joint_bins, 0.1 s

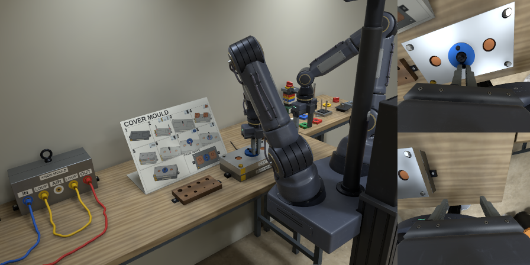R joints -21 10 -2 127 -24 53 34, 319 -158 134, 0 0 -100, 1 -100 0, 77. L joints -21 27 6 121 -30 45 28, 350 86 86, 0 0 -100, -37 -93 0, 9. Torso joints 526. Base. Camera -566 901 732, 78 -47 -41, -54 -84 -7

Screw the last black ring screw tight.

128 128 128 128 128 128 128 178 132 128 132 128 126 129 108 43 128 128 128 128
